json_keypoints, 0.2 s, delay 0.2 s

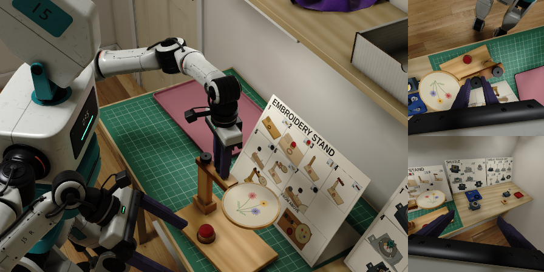R 461 -383 344, 76 7 -64, 9 -100 0, 128. L 511 -20 237, -2 2 -100, -50 86 3, 31. Base. Camera 621 -1086 1275, -11 75 -65, 99 14 0
{"right": {"points": [369.8, -390.8, 421.8, 454.8, -309.2, 344.4, 467.7, -456.6, 344.5]}, "left": {"points": [513.0, -22.0, 357.0, 497.7, 2.2, 237.7, 523.4, -41.7, 236.4]}, "base": [0.0, 0.0, 0.000]}

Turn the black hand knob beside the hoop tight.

{"right": {"points": [370.0, -390.9, 421.8, 455.0, -309.3, 344.3, 467.9, -456.7, 344.5]}, "left": {"points": [513.0, -21.7, 356.0, 516.8, -0.1, 236.2, 503.7, -39.2, 235.8]}}
